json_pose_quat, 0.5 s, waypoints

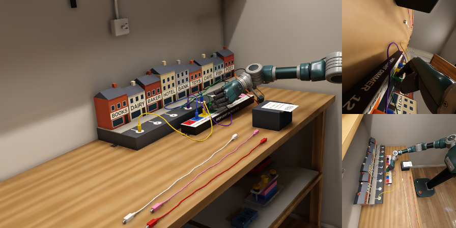R 710 -101 57, 81 38 -45, -43 90 -2, 2, tips 17 35 124, 16 60 126, 7 45 63, -10 43 56, -22 42 51. Base. Camera -160 1148 550, 62 -71 -32, -77 -64 -8
{"arm": {"position": [0.710, -0.101, 0.057], "rotation": [0.514, -0.192, 0.829, 0.110], "gripper": 0.002, "thumb": [0.017, 0.035, 0.124], "index": [0.016, 0.060, 0.126], "middle": [0.007, 0.045, 0.063], "ring": [-0.010, 0.043, 0.056], "little": [-0.022, 0.042, 0.051]}, "base": [0.000, 0.000, 0.000]}

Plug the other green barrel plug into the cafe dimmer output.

{"arm": {"position": [0.710, -0.101, 0.056], "rotation": [0.513, -0.193, 0.829, 0.110], "gripper": 0.017, "thumb": [0.016, 0.026, 0.124], "index": [0.014, 0.069, 0.126], "middle": [0.007, 0.045, 0.068], "ring": [-0.010, 0.042, 0.060], "little": [-0.021, 0.040, 0.056]}}
